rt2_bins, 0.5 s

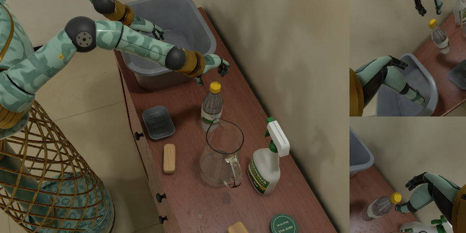R 588 -147 260, 17 3 -99, 97 17 17, 50, tips 13 8 105, 17 71 105, 4 71 105. L 457 43 245, 0 0 -100, -100 0 0, 81, tips 13 10 103, 18 -89 104, 3 -89 105. Camera 273 -723 1042, 19 52 -83, 94 -34 0

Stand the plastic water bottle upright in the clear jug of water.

0 140 127 97 129 126 130 148 128 139 127 128 121 127 128 123 127 129 128 128 128 128 128 0 128 128 128 128 128 128 128 128 128
